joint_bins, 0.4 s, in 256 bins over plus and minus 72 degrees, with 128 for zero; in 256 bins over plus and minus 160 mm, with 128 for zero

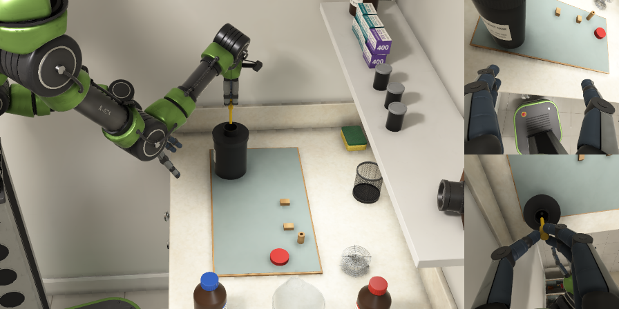R joints -32 29 84 25 -81 143, 569 132 278, 0 0 -100, -32 -95 0, 4, tips 0 -10 145, 12 11 147, -12 13 146. L joints -4 -29 114 61 -67 52, 384 81 142, 58 -27 -76, -23 -96 16, 126, tips 0 75 145, 12 -74 147, -12 -74 147. Torso joints 822. Base. Camera 104 -1242 1304, 25 72 -65, 95 -32 1

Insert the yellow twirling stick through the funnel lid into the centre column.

126 129 120 123 132 126 0 128 128 128 128 128 128 128 128 128 128 128 128 128 128 128 255 128 128 128 128 128 128 128 128 128 128 128 128 128
